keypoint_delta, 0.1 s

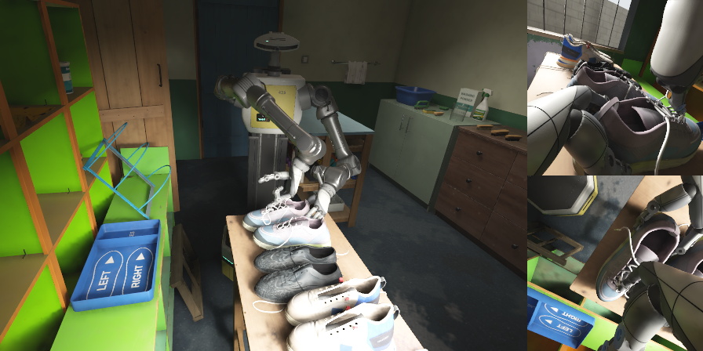R 31 520 959, -93 32 -15, 33 94 -2, 62, tips 10 0 134, 15 110 134, 7 47 80, -11 43 71. L 161 633 972, -77 63 -10, -11 2 99, 66, tips 12 -7 134, 28 -89 135, 9 -90 135, -10 -93 131. Base. Camera 869, 2 43 90, 100 -5 0

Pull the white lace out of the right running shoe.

R500505499504501499486474499t500500500i502484503m500500500r500499500 L505518500504502488501505517t505450488i495530494m497519497r499507500 B500500500
